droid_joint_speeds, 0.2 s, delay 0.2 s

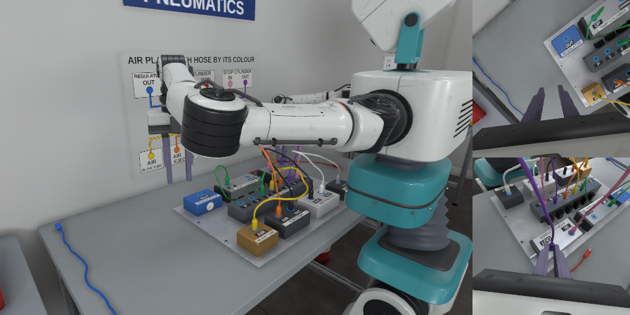R joints 83 23 -92 47 -55 96 68, 510 -130 60, -43 45 -78, 71 70 1, 13. L joints 108 75 -95 101 -83 101 -1, 419 421 171, 0 0 -100, -46 -89 0, 36. Torso joints 372. Base. Camera -167 799 462, 67 -66 -33, -70 -71 1

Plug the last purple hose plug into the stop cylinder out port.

[0.00, 0.00, 0.00, 0.00, 0.00, 0.00, 0.00, 0.79, 0.00, 0.00, 0.00, 0.00, 0.00, 0.00, 0.00, 0.72, 0.000, 0.000, 0.000, 0.00]
